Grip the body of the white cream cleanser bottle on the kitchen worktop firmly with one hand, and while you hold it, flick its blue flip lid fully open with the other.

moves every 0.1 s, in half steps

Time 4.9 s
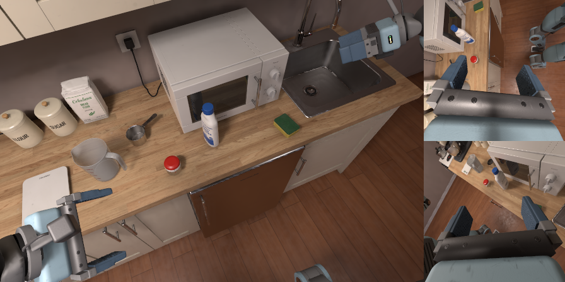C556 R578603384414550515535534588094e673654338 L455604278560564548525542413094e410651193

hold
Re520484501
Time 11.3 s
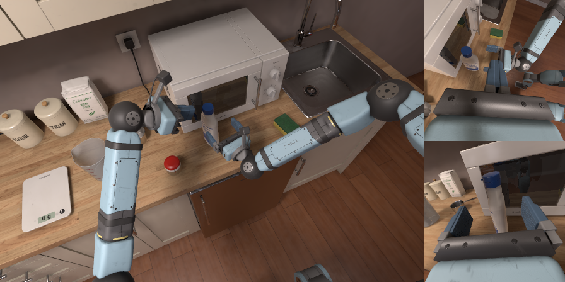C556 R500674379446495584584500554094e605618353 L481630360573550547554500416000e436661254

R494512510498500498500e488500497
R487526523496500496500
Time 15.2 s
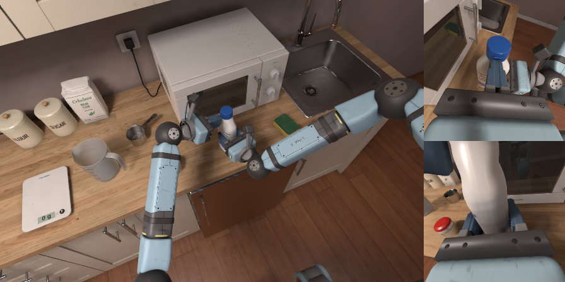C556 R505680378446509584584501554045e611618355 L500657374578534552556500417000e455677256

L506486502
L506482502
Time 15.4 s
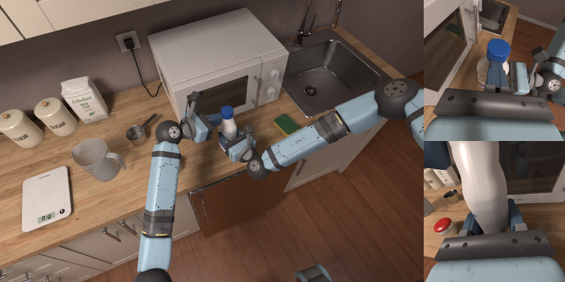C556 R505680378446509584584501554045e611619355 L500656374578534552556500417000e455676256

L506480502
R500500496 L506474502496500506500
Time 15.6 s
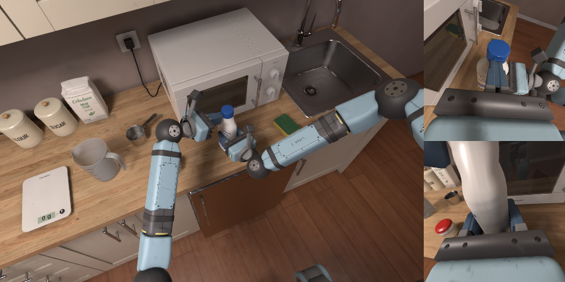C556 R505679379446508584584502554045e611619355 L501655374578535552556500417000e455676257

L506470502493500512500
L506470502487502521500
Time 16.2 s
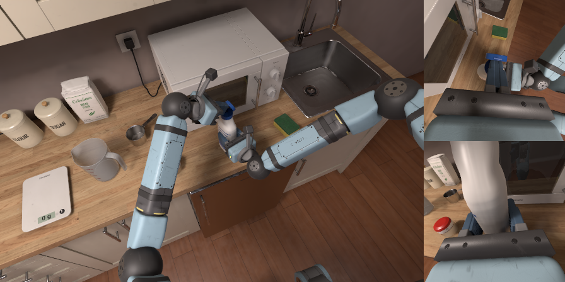C556 R505680378446509584584500554045e610618355 L505646376566562544556500417000e451661269

L533490521483500527500
L535496520483500527500
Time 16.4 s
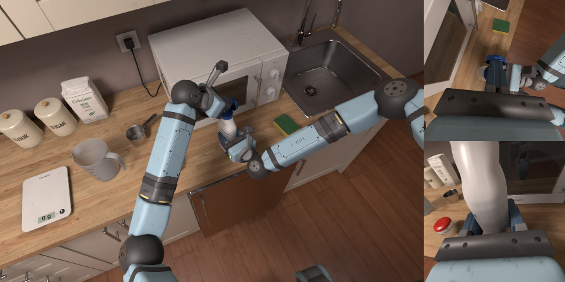C556 R505680378446509584584500554045e610618355 L509645379559571539556500417000e453655275

L533502521483500527500
L529506519485500523500
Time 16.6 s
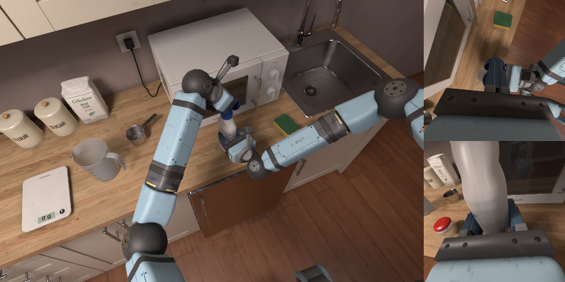C556 R505680378446509584584500554045e610618355 L512645381551579534556500417000e456649280

L523510515489500517500
L514510509494500510500
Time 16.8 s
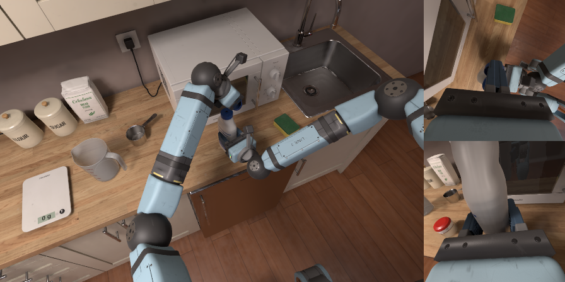C556 R505680378446509584584500554045e610618355 L515646383545584530556500417000e459646283

L508508504
L498492498500500500500
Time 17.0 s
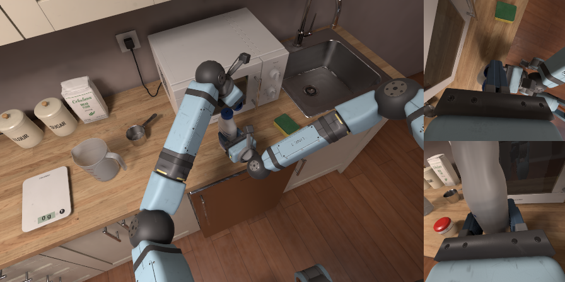C556 R505680378446509584584501554045e611619355 L516647384544585529556500417000e460645284

L490478492500500500540e486488499
L479458485500500500540e476482495
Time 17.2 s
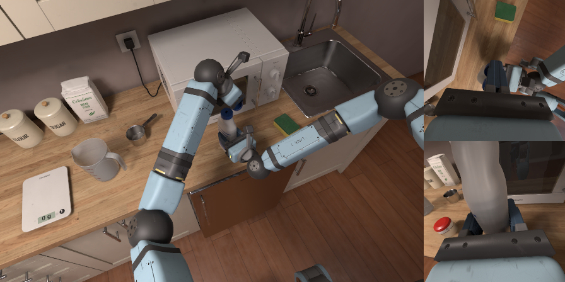C556 R505680378446509584584500554045e610618355 L515645383544585529556500417000e459644284

L471448477500500500540e474482493
L469444477500500500540e474480493
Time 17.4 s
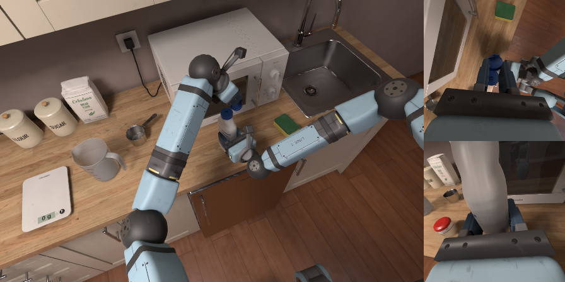C556 R505680378446509584584500554045e610618355 L511639381544585529556500417032e456642284

L471448479500500498540
L477462483500500500540
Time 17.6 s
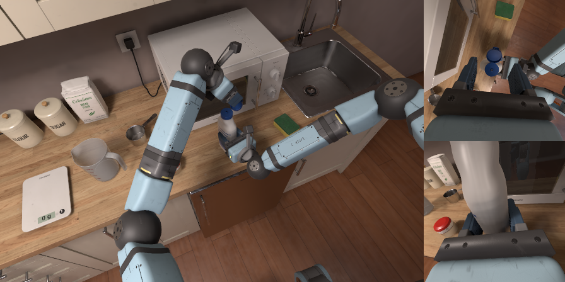C556 R505680378446509584584500554045e610618355 L508633379544585529556500417071e453640283

L487476489500500500523
L494488494
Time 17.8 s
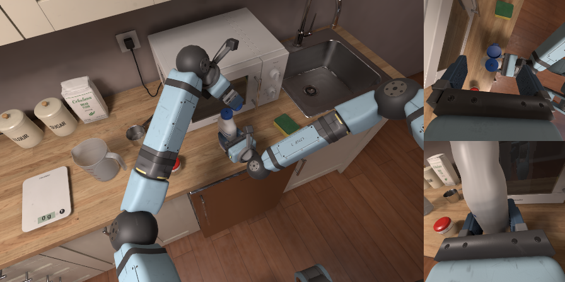C556 R505680378446509584584500554045e610618355 L506631377544585529556500417094e452639282

hold
hold
hold
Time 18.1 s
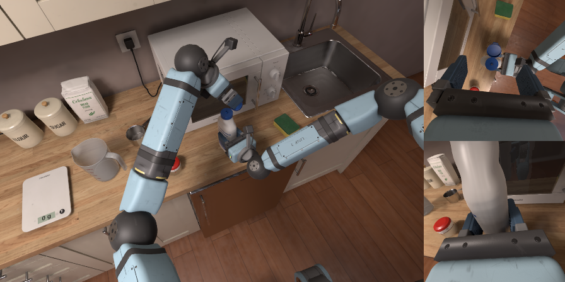C556 R505680378446509584584500554045e610618355 L506630377544585529556500417094e451639282

R489500513 L500492492
R475506527 L497484484
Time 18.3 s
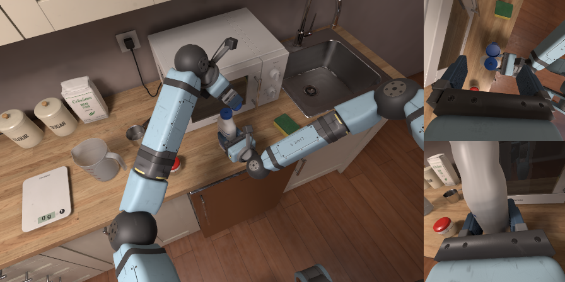C556 R504680379446509584584500554045e610619354 L506630377544585529556500417094e451639282

R460510542500502500500 L495476474
R450514550 L493470468
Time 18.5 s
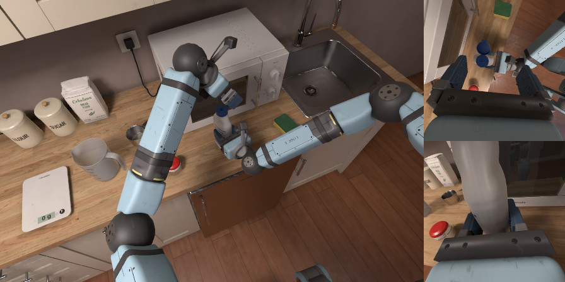C556 R499682384446509584584500554045e606621353 L506627374544585530556500417094e450638281

R450514552502502500500e449518480 L493468468
R456516546e453520480 L495472470
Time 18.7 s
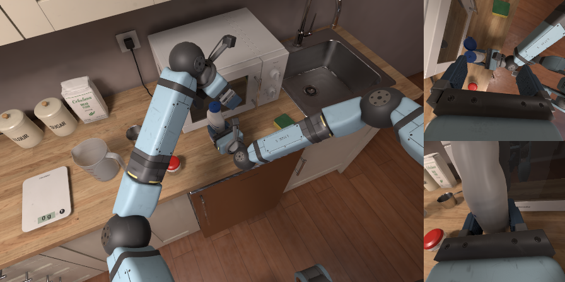C556 R494684390447509584585500553045e601623351 L505624371544585530556500417094e448638280

R467520533500502502500e467522481 L497478476
R483524521e477524485 L499484484
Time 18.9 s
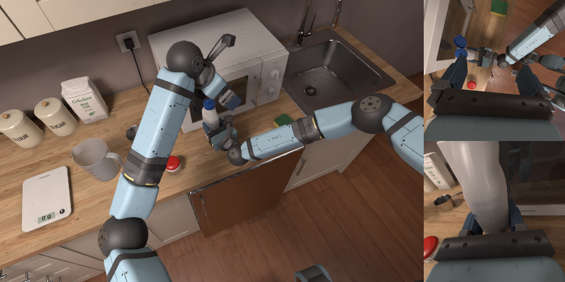C556 R490686394448509585585500553045e597626349 L504621368544585530556500417094e447638280

R492528510e483522487 L500492492
R496530504
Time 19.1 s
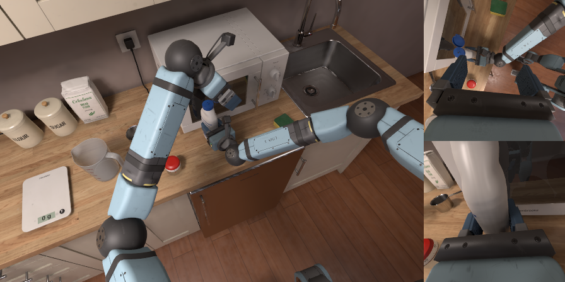C556 R489690396448509585585500552045e595628347 L504620367544585530556500417094e446637280

R498528500
R500522500
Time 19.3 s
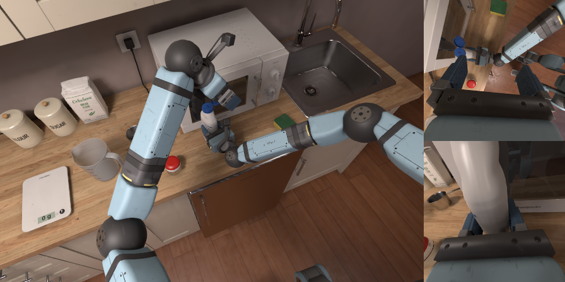C556 R488693396448509585585500552045e593631346 L504620367544585529556500417094e446637279

R500512500
L502498498
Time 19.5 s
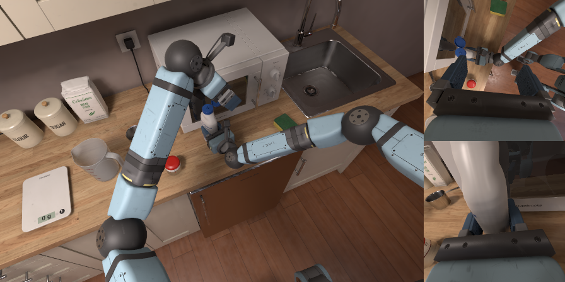C556 R488694396448508585585500552045e593632345 L504620367544585529556500417094e446637279

hold
hold
R500500500500500500500
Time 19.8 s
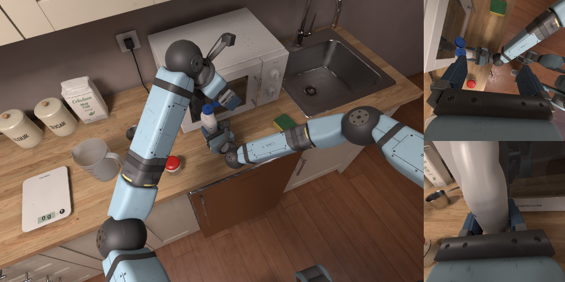C556 R488694396448508585585500552045e593632345 L504620367544585529556500417094e446637279

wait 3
R500500500500500500540
R500500500500500500540
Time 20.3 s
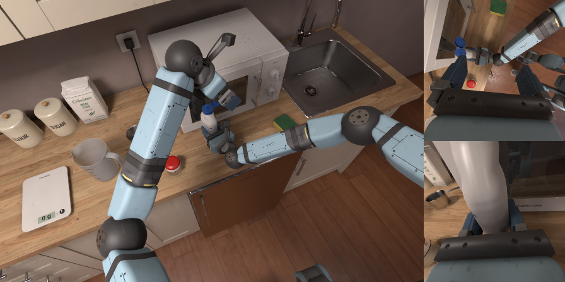C556 R488694396448508585585500552045e593632345 L504620367544585529556500417094e446637280

R500500500500500500540
R500500500500500500532
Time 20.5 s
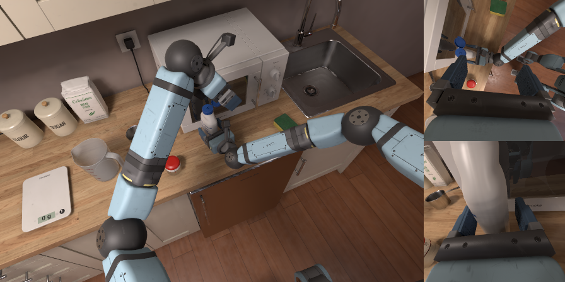C556 R488695396448508585585500552083e593632345 L504620367544585529556500417094e446637280

hold
hold
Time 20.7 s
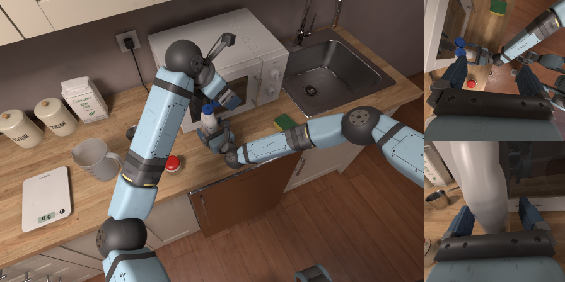C556 R488695396448508585585500552085e593632345 L504620367544585529556500417094e446637280

hold
hold
hold
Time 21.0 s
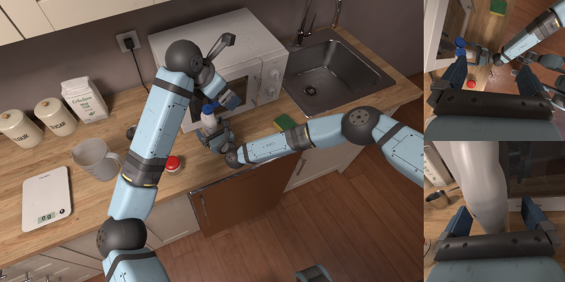C556 R488695396448508585585500552094e593633345 L504620367544585529556500417094e446637280

R507502488498500500500
R519502471
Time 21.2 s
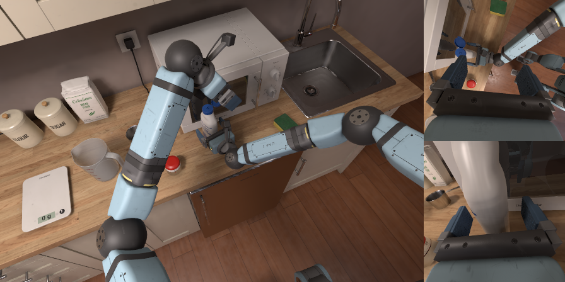C556 R489695395448508585585500553094e594632346 L504620367544585529556500417094e446637280

R532498453
R541492434
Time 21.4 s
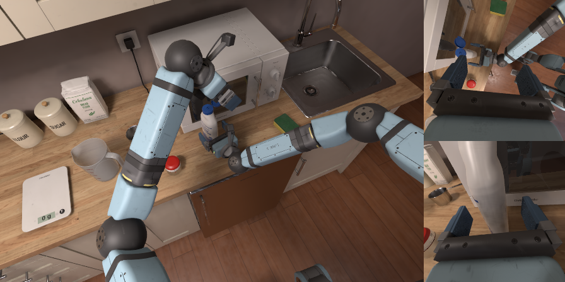C556 R492695390448509585585500553094e597632347 L504620367544585529556500417094e446637280

R547486430e537478520
R543482432
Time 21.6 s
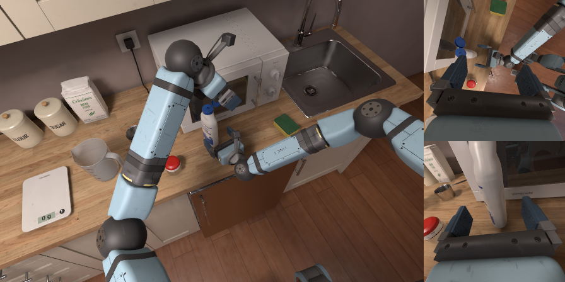C556 R498693382448509585585501553094e602629350 L504620367544585529556500417094e446637279

R534482446
R522486463
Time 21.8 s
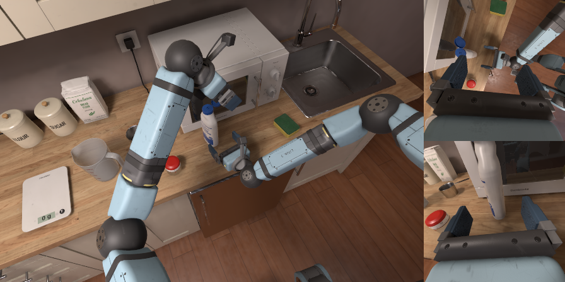C556 R502691375448509585585500553094e605628351 L504620367544585529556500417094e446637280

R511492481
hold
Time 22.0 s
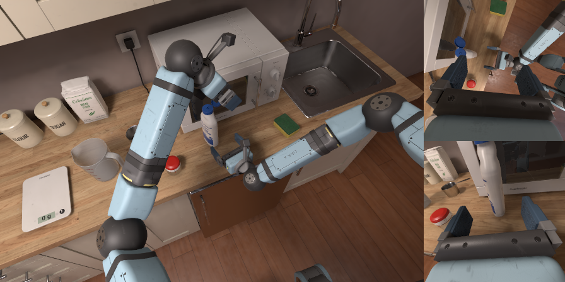C556 R503690373448509585585500552094e606627352 L504620367544585529556500417094e446637280

hold
hold
hold
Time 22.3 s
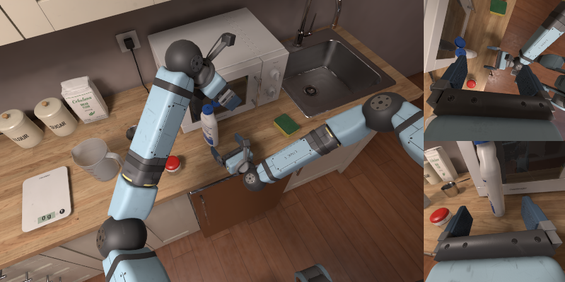C556 R503690373448508585585500552094e606627352 L504620367544585529556500417094e446637280

R500500498
hold
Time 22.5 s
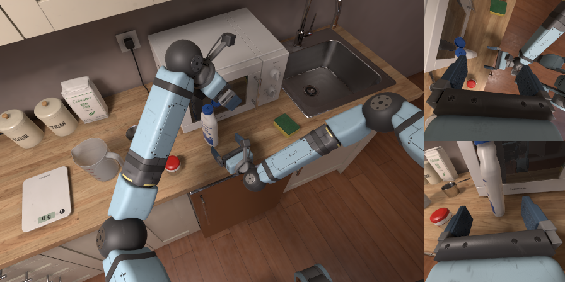C556 R503690373448508585585500552094e606627352 L504620367544585529556500417094e446637280

hold
hold
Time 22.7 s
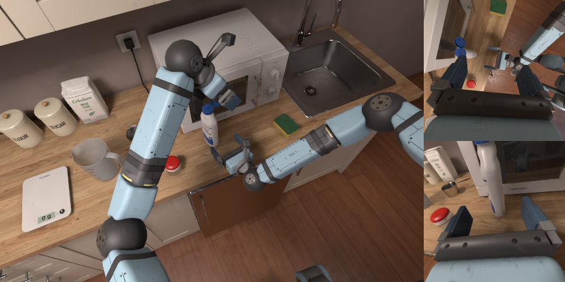C556 R503690373448508585585500552094e606627352 L504620367544585529556500417094e446637280

hold
hold
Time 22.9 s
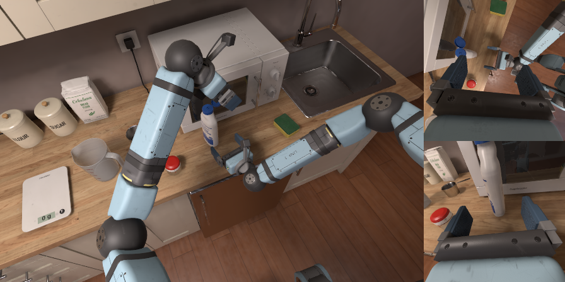C556 R503690373448508585585500552094e606627352 L504620367544585529556500417094e446637280

hold
hold
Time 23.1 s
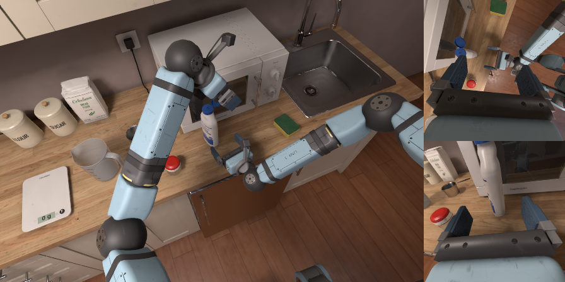C556 R503690373448508585585500552094e606627352 L504620367544585529556500417094e446637280

done
